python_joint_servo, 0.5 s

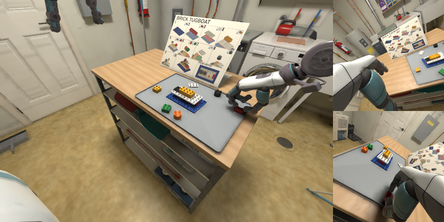R joints 127 45 -88 105 101 -57 -17, 726 -44 23, 0 0 -100, 28 96 0, 7, tips 24 39 133, 26 80 135, 9 54 93. L joints 46 89 35 118 93 -96 28, 536 496 299, 0 0 -100, -100 0 0, 119, tips 21 14 152, 30 -130 154, 6 -130 154. Torso joints 270. Camera 253 39 363, 64 35 -69, 48 -88 0
right.servo_j([2.222, 0.786, -1.528, 1.834, 1.769, -0.996, -0.289])
right.gripper.move(0.007)
right.move_thumb(0.024, 0.039, 0.133)
right.move_index(0.026, 0.080, 0.135)
right.move_middle(0.009, 0.054, 0.093)
left.servo_j([0.797, 1.561, 0.609, 2.058, 1.620, -1.681, 0.485])
left.gripper.move(0.119)
left.move_thumb(0.021, 0.014, 0.152)
left.move_index(0.030, -0.130, 0.154)
left.move_middle(0.006, -0.130, 0.154)
torso.move(0.270)

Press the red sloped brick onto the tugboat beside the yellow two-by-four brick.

right.servo_j([2.227, 0.786, -1.525, 1.835, 1.769, -1.000, -0.281])
right.gripper.move(0.000)
right.move_thumb(0.025, 0.042, 0.132)
right.move_index(0.027, 0.075, 0.134)
right.move_middle(0.009, 0.054, 0.087)
